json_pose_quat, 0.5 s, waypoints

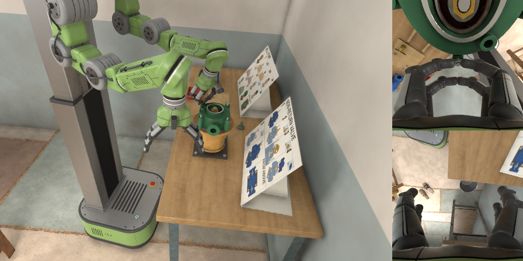R 445 -360 307, 0 -1 -100, 96 28 0, 126, tips 18 -82 142, 18 82 142, -18 82 142, -18 -82 142. L 436 68 214, -23 16 -96, -57 -82 0, 7, tips 19 12 130, 18 -12 130, -18 -6 128, -18 6 128. Base. Camera 619 -922 836, -15 77 -62, 97 23 5
{"right": {"position": [0.445, -0.360, 0.307], "rotation": [0.003, 0.602, 0.799, -0.004], "gripper": 0.126, "thumb": [0.018, -0.082, 0.142], "index": [0.018, 0.082, 0.142], "middle": [-0.018, 0.082, 0.142], "ring": [-0.018, -0.082, 0.142]}, "left": {"position": [0.436, 0.068, 0.214], "rotation": [0.040, -0.945, 0.296, 0.136], "gripper": 0.007, "thumb": [0.019, 0.012, 0.130], "index": [0.018, -0.012, 0.130], "middle": [-0.018, -0.006, 0.128], "ring": [-0.018, 0.006, 0.128]}, "base": [0.000, 0.000, 0.000]}

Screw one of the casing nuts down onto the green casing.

{"right": {"position": [0.445, -0.361, 0.307], "thumb": [0.018, -0.083, 0.141]}, "left": {"position": [0.433, 0.064, 0.217], "rotation": [0.018, -0.979, 0.140, 0.145], "gripper": 0.009, "thumb": [0.019, 0.014, 0.130], "middle": [-0.018, -0.007, 0.128], "ring": [-0.018, 0.007, 0.128]}}
